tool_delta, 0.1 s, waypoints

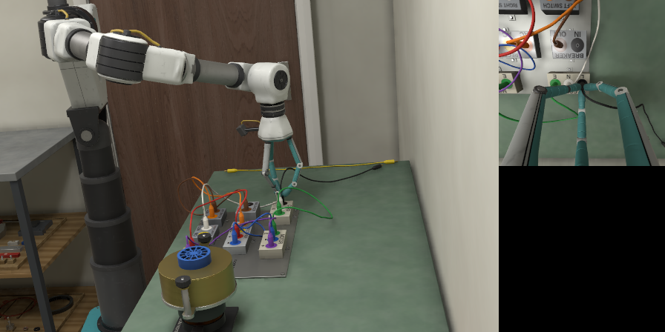R 15 606 1599, 0 100 0, 62 0 79, 4, tips 0 -8 199, 7 6 199, -7 4 199. Base. Camera 664, -3 31 95, 99 11 0

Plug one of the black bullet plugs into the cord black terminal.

R502496500501501500501t500499500i500500500m499500500 B500500500
